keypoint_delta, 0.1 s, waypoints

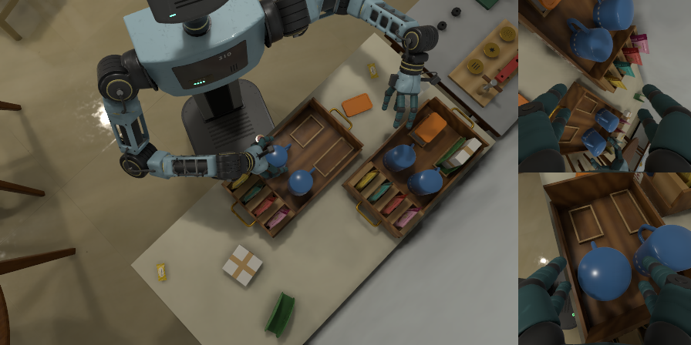R 35 1131 223, 59 76 26, 41 0 -91, 94, tips 19 -55 131, 19 55 131, -19 55 131, -19 -55 131. L 401 1028 330, -5 71 -70, 2 -70 -71, 94, tips 19 55 131, 19 -55 131, -19 -55 131, -19 55 131. Base. Camera 2021, -1 99 15, 100 1 0

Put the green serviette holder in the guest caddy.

R484442491496500504499501496t500500500i500501500m500500500r500499500 L499501501502497499502499497t500501500i500500500m500500500r500500500 B500500500
